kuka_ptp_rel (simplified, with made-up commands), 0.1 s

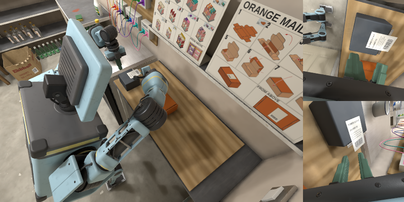R joints 149 1 -128 77 1 26 25, 563 157 1002, 9 77 -63, 6 63 78, 22. L joints 125 54 -65 110 111 -104 152, 446 234 1069, 0 -25 -97, 100 -1 0, 0. Torso joints 366. Base. Camera 235 -457 1713, 30 47 -83, 83 -55 -1

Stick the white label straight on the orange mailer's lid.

R: PTP_REL {A1 -3.52, A2 -0.23, A3 2.41, A4 -2.20, A5 -0.43, A6 0.46, A7 -3.08}
R: GRIP(23.2)
L: PTP_REL {A1 0.08, A2 0.03, A3 0.05, A4 0.23, A5 0.09, A6 0.00, A7 0.21}
